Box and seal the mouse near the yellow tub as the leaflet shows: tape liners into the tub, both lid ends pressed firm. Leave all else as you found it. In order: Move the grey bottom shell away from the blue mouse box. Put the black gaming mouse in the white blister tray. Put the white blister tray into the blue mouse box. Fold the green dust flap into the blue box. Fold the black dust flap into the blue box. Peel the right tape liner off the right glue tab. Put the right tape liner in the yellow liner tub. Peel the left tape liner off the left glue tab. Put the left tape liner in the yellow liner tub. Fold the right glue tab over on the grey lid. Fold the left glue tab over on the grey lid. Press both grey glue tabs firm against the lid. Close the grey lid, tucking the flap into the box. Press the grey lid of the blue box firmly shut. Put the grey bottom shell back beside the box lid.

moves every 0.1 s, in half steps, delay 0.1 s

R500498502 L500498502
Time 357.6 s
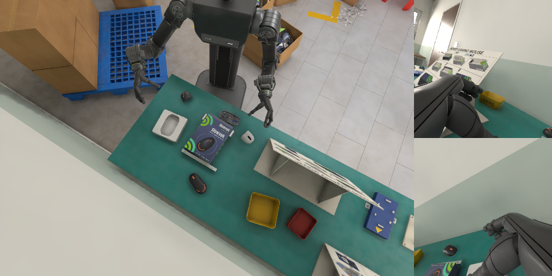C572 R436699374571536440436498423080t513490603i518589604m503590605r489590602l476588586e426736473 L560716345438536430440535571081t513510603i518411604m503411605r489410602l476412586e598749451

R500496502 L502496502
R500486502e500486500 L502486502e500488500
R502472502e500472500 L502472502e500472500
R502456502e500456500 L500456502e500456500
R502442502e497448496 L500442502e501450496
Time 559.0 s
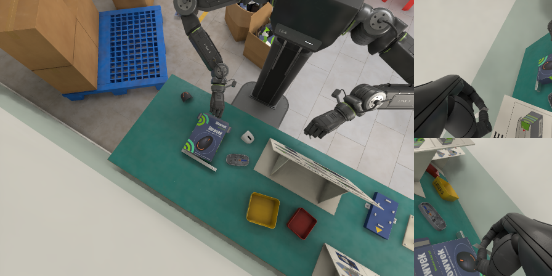C572 R512713349483587454505454411000t514534590i516542591m505538553r491536547l482535543e483649446 L588665308470587462588541525000t513466590i516459591m506462552r491464547l482465543e696644338

B510503516
B521506534
B532510550
B539513562
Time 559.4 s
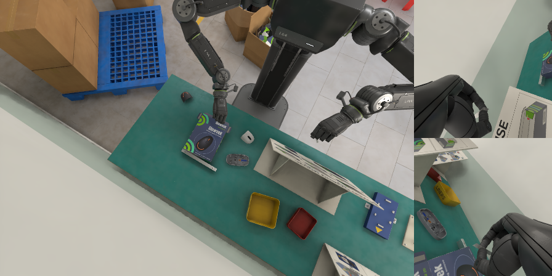C572 R518713334487587452512453412000t514534590i516542591m505538553r491536547l482535543e481649427 L597664300473587459585541532000t513466590i516459591m506462552r491464547l482465543e702645338

B543515567
B543515568
B539514562
B532511552
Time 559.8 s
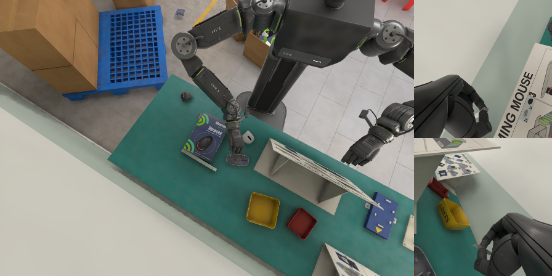C572 R534713302495587451527454415000t514534590i516542591m505538553r491536547l482535543e481649394 L617665281481588456579541546000t513466590i516459591m506462552r491464547l482465543e713645338

B523507536
B511503518
hold
hold
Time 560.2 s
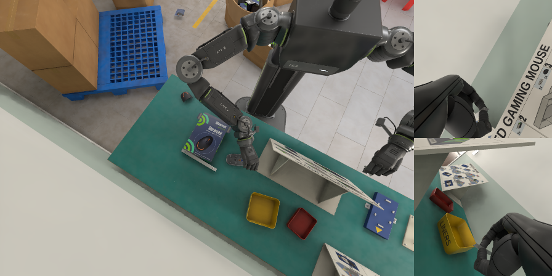C572 R545713288499587451534454418000t514534590i516542591m505538553r491536547l482535543e484649370 L630665275484588454574541553000t513466590i516459591m506462552r491464547l482465543e721644340

hold
hold
hold
hold
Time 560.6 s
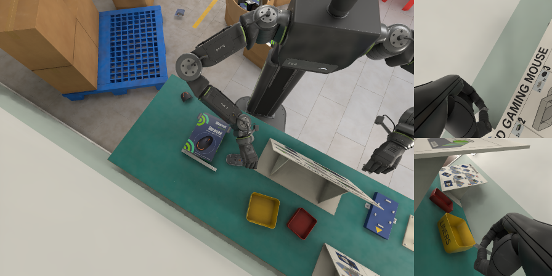C572 R544713289499587451534454418000t514534590i516542591m505538553r491536547l482535543e484649370 L629665276484587454575541553000t513466590i516459591m506462552r491464547l482465543e721644340

hold
hold
R503510468495494507500
R507522429489490511500
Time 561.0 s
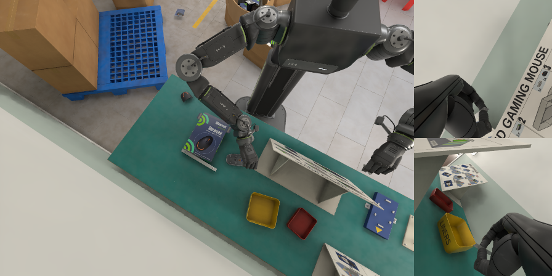C572 R544713289499587451534454418000t514534590i516542591m505538553r491536547l482535543e484649370 L629665276484587454575541553000t513466590i516459591m506462552r491464547l482465543e721644340

R512532400486486518500
R513534392484486518500e553534430
R513532394484486520500e557536432
R515532396484486518500e562540437
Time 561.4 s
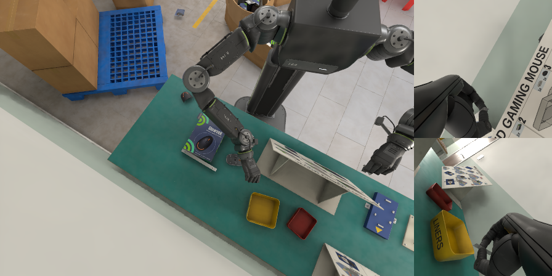C572 R546719270495582443546451426000t514534590i516542591m505538553r491536547l482535543e493654359 L629665275484587454575541553000t513466590i516459591m506462552r491464547l482465543e721644340

R520530401486486516500e566546443
R526530407487488513500e571546446
R536526418
R545524427495496507500
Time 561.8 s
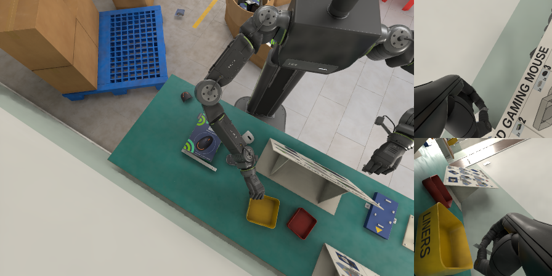C572 R550724254493577437555450433000t514534590i516542591m505538553r491536547l482535543e504662349 L629665275485587454575541553000t513466590i516459591m506462552r491464547l482465543e721644340

R548526439
R545528447
R534536460
R523542473
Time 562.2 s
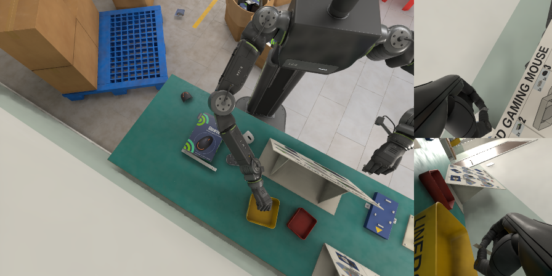C572 R557728244493577436556450434000t514534590i516542591m505538553r491536547l482535543e513667344 L629665275484587454575541553000t513466590i516459591m506462552r491464547l482465543e721645340

R511534487
hold
hold
hold
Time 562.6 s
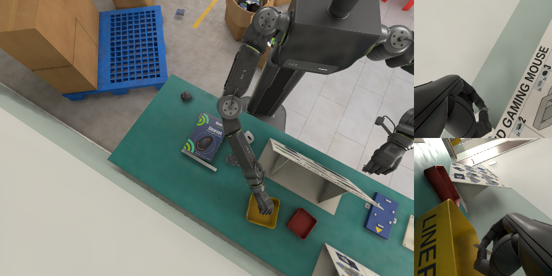C572 R559733241493577436556450434000t514534590i516542591m505538553r491536547l482535543e521673343 L629665275484587454575541553000t513466590i516459591m506462552r491464547l482465543e721644340

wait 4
R498496504
hold
hold
hold
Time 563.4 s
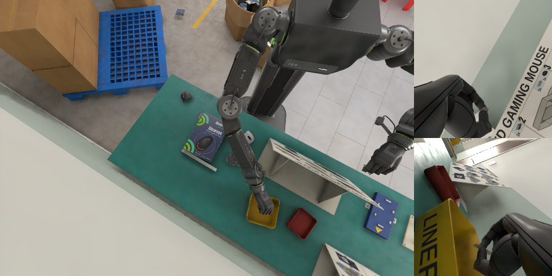C572 R559733242493577436556450434000t514534590i516542591m505538553r491536547l482535543e521673343 L629665275484587454575541553000t513466590i516459591m506462552r491464547l482465543e721645340

Rt501506497i501493496
Rt500502499i500498499
Rt500499500i500501500
Rt500499500
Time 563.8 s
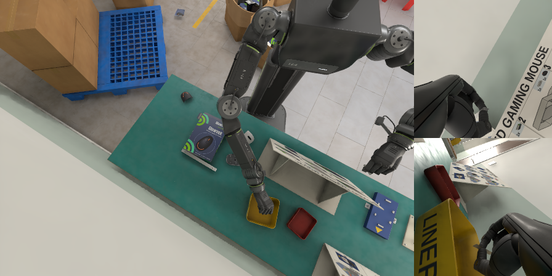C572 R559733242493577436556450434000t514533590i517542591m505538553r491536547l482535543e521673343 L629665275484587454575541553000t513466590i516459591m506462552r491464547l482465543e721645340

Rt501498500i500502500
Rt500498500i499502500
Rt500494500i499508500m500500501r500499501l500500501
Rt499489500i498513500m500499505r500500503l501498502
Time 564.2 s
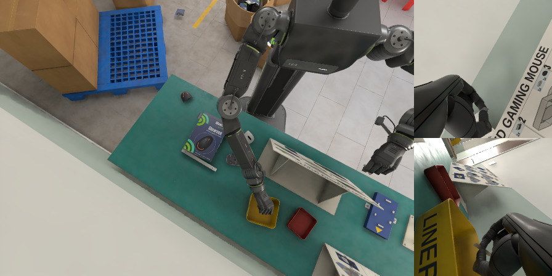C572 R559733242493577436556450434000t514531590i516544591m505538553r491536547l482535543e521673343 L629665275484587454575541553000t513466590i516459591m506462552r491464547l482465543e721645340

Rt500491500i499512500m500499506r500499504l500498504
Rm500499506r500499502l500499503
Rm500500505r500498504
Rl501500501
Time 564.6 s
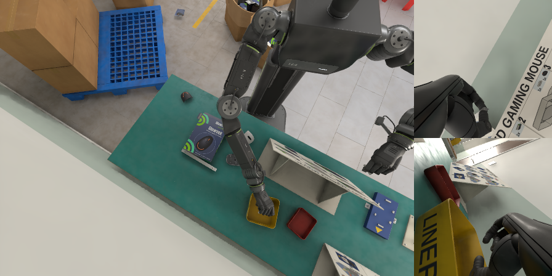C572 R559733242493577436556450434013t514521590i515557591m505536559r491535551l482533546e521673343 L629665275484587454575541553000t513466590i516459591m506462552r491464547l482465543e721645340

Rr500499504l501500501
Rr500500502l500500501
Rl500500501
Rl500500501
Rl500500501
Rl500500501
Rl501500501
hold
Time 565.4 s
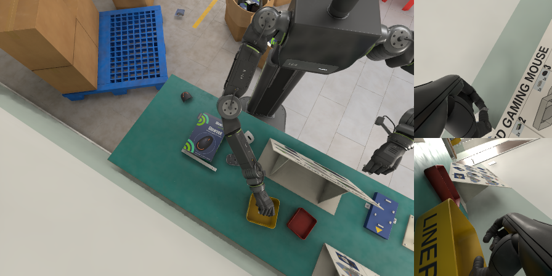C572 R559733242493577436556450434014t514521590i515558591m505537562r491534555l482533549e521673343 L629665275484587454575541553000t513466590i516459591m506462552r491464547l482465543e721645340

hold
R496474504t500497500i499503500l500500501 L522496482498484500500
R493450511 L544494461496470500500
R484432524e445434498 L563492445494456501500
R476432539e434430507 L568492441494454501500
R458446563e421440529 L570492442494452503500
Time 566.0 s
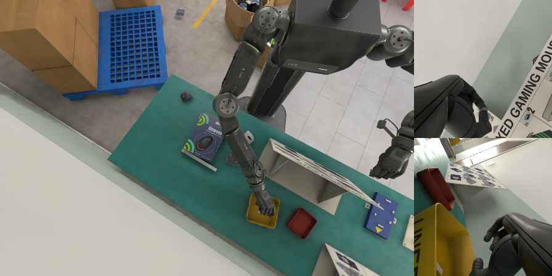C572 R558727243492576436556450434018t514518590i514561591m505537562r491534555l482533550e516668343 L635664270490587451567542561000t513466590i516459591m506462552r491464547l482465543e721644341

R442462583e411454552 L573494444494452503500
R432474598e409466568 L575492452494450501500
R428478602e412472580 L578492462494450501500
R431478604e418474585 L582492477494450501500
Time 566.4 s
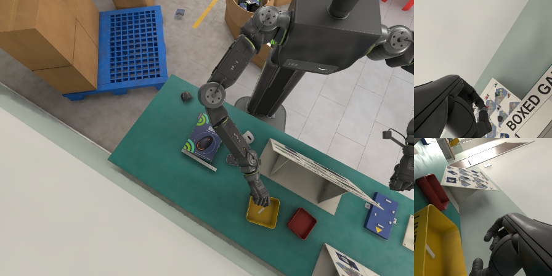C572 R550720254492576436556450434018t514518590i514561591m505537562r491534555l482533550e502659350 L648663260503585448547545576000t513466590i516459591m506462552r491464547l482465543e722645341

R439474605502500498500e427472586 L589494489494452501500
R457464607506504495500e436462581 L592496498494452501500
R479452607511506493500e447448570 L595496504494452501500
R507438600515508492500e459436553 L597496506494450501500
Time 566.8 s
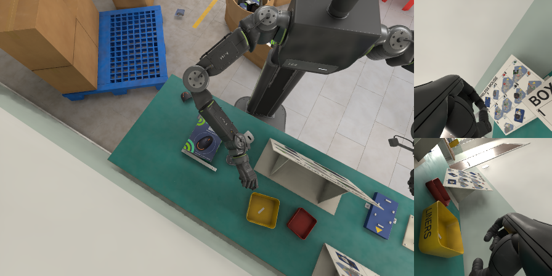C572 R539716272492577437555450433018t514518590i514561591m505537562r491534555l482533550e489653364 L663662257516584448525547585000t513466590i516459591m506462552r491464547l482465543e723643344

R530430591519510490500e473432533 L597496506494450501500
R547426586523510490500 L597496506496450500500
R553430579523510490500 L591496506496454500500
R540450556519506492500 L565496505498466498500
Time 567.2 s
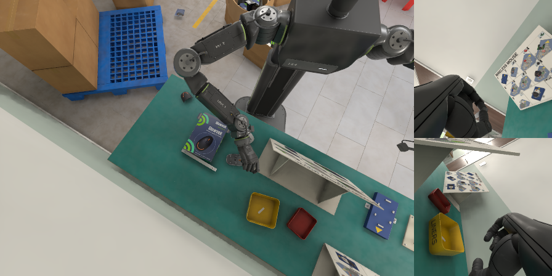C572 R542705287493583445549454425018t514518590i514561591m505537562r491534555l482533550e483643371 L679662258530583452500550586000t513466590i516459591m506462552r491464547l482465543e725642347

R521474532 L535498504498482498500
hold
hold
R498500502500500500500
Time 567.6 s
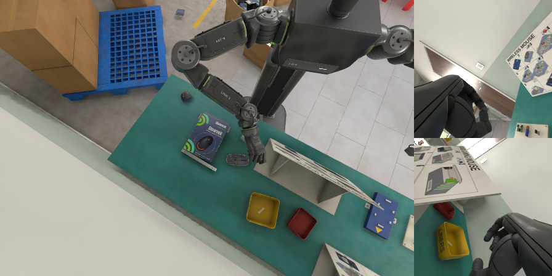C572 R547699295494588452545459420018t514518590i514561591m505537562r491534555l482533550e482638372 L688662258536582456488551585000t513466590i516459591m506462552r491464547l482465543e726641349

L500498504
B500498497
R500498502 B499491486
B497481471
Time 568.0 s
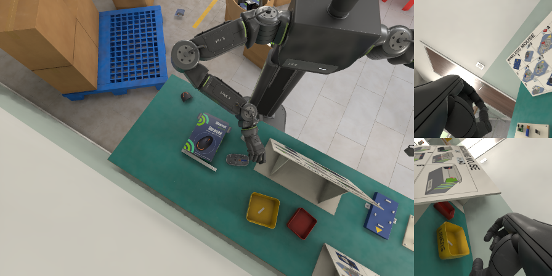C572 R547699295494588452545459420018t514518590i514561591m505537562r491534555l482533550e482638373 L687662258537582456488551585000t513466590i516459591m506462552r491464547l482465543e725641349

B494471456
B492463443
B491457433
B490453427
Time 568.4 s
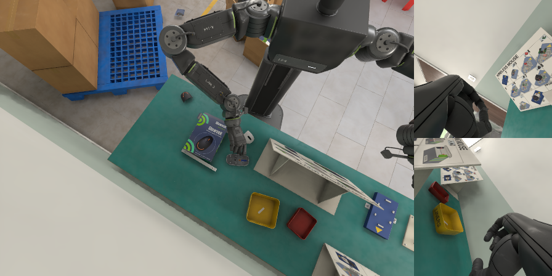C572 R520699310488588453533459415018t514518590i514561591m505537562r491534555l482533550e464638401 L654662254530582451500551586000t513466590i516459591m506462552r491464547l482465543e700641337

B489451425
B490452426
B491456430
B492461439
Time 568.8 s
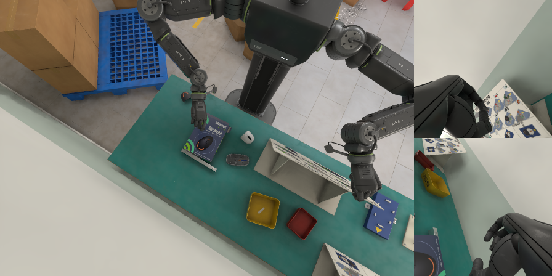C572 R483699340478588457514459410018t514518590i514561591m505537562r491534555l482533550e448638440 L602661257519582446518551584000t513466590i516459591m506462552r491464547l482465543e665641328

B493468450
B495477465
B498487480
B501494490
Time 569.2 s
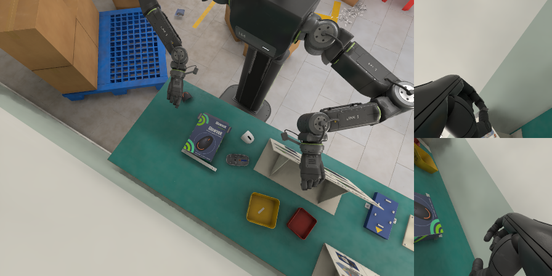C572 R464699362473588460503459409018t514518590i514561591m505537562r491534555l482533550e443638460 L572661265513582444529552581000t513466590i516459591m506462552r491464547l482465543e649641327

B504492486
B508484472
B512473456
B515465444
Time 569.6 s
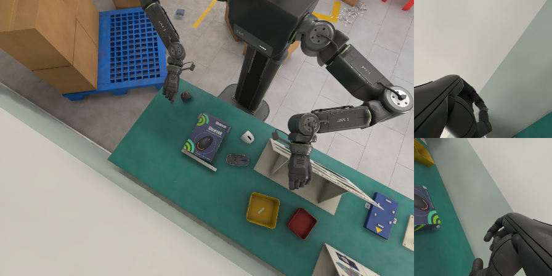C572 R457699369470588462497460409018t514518590i514561591m505537562r491534555l482533550e439638474 L558662265508582444533551579000t513466590i516459591m506462552r491464547l482465543e632641323

B517459434
B518456427
B518454424
B518455426
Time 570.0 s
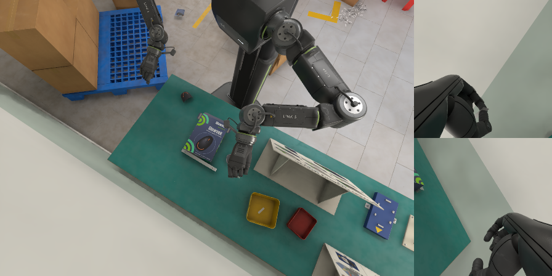C572 R427699400464588468479459411018t514518590i514561591m505537562r491534555l482533550e431638506 L506662279497582443548551571000t513466590i516459591m506462552r491464547l482465543e591641320

B517457431
B516462438
B513469449
B510478463
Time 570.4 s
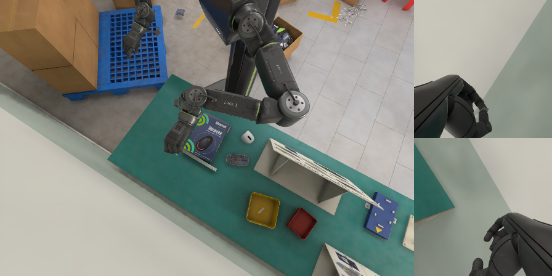C572 R408699431459588475465459416018t514518590i514561591m505537562r491534555l482533550e430638530 L465662298488582444560551562000t513466590i516459591m506462552r491464547l482465543e561641323

B506487479
hold
hold
hold
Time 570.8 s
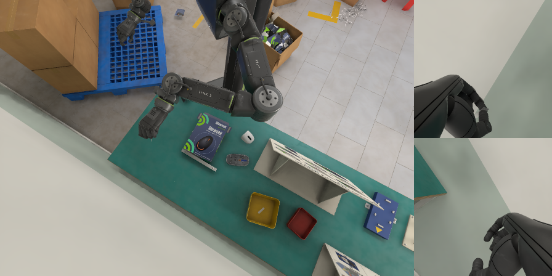C572 R402699445457588478459459419018t514518590i514561591m505537562r491534555l482533550e431638542 L449661308484582445564551557000t513466590i516459591m506462552r491464547l482465543e546641326

hold
hold
hold
hold
